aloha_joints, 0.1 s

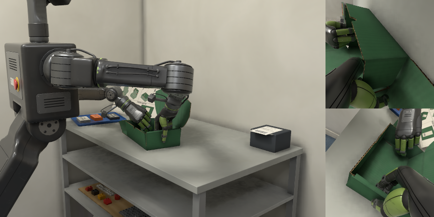R joints 85 38 -102 94 104 -51 -34, 454 -91 38, -7 -13 -99, 12 98 -14, 3, tips 17 35 124, 23 54 123, 5 53 122, -10 43 55, -22 42 51. L joints 43 48 -60 108 58 -41 -59, 511 124 25, 69 1 -73, 8 99 8, 24, tips 15 -27 124, 23 -66 125, 6 -66 125, -10 -40 66, -21 -39 59. Torso joints 429. Base. Camera -295 -1203 442, 55 81 -20, 83 -56 0
[0.743, 0.832, -1.040, 1.884, 1.004, -0.717, -1.033, 0.25, 0.015, -0.027, 0.124, 0.023, -0.066, 0.125, 0.006, -0.066, 0.125, -0.010, -0.040, 0.066, -0.021, -0.039, 0.059, 1.487, 0.660, -1.783, 1.642, 1.813, -0.893, -0.585, 0.03, 0.017, 0.035, 0.124, 0.023, 0.054, 0.123, 0.005, 0.053, 0.122, -0.010, 0.043, 0.055, -0.022, 0.042, 0.051, 0.429, 0.000, 0.000, 0.000]

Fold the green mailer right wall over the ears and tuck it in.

[0.790, 0.873, -1.014, 1.911, 1.176, -0.736, -1.073, 0.25, 0.015, -0.027, 0.124, 0.023, -0.066, 0.125, 0.006, -0.066, 0.125, -0.010, -0.040, 0.065, -0.021, -0.039, 0.060, 1.464, 0.656, -1.793, 1.623, 1.812, -0.887, -0.601, 0.00, 0.019, 0.068, 0.108, 0.021, 0.043, 0.119, 0.005, 0.044, 0.117, -0.010, 0.043, 0.056, -0.022, 0.042, 0.051, 0.428, 0.000, 0.000, 0.000]
